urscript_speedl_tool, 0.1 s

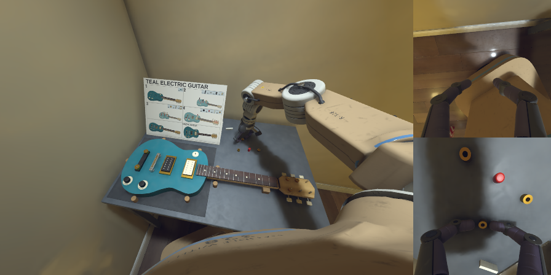R 200 589 496, 0 100 0, -87 0 -49, 24, tips 0 -20 129, 0 20 130. L -320 917 -165, 0 100 0, 22 0 98, 40, tips 0 28 146, 0 -28 147. Base. Head -20 49. Camera 1347, 0 75 66, 100 0 0

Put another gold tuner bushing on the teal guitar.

speedl(in_tool([0.000, 0.000, 0.000, 0.00, 0.00, 0.00]), a=5) # right
rq_move(215) # right
set_thumb([0.000, 0.060, 0.000]) # right
set_index([0.000, -0.034, 0.006]) # right
speedl(in_tool([0.000, 0.000, 0.000, 0.00, 0.00, 0.00]), a=5) # left
rq_move(174) # left
set_thumb([0.000, 0.000, 0.000]) # left
set_index([0.000, 0.000, 0.000]) # left
set_base([0.000, 0.000, 0.00])
set_head([0.00, 0.00])
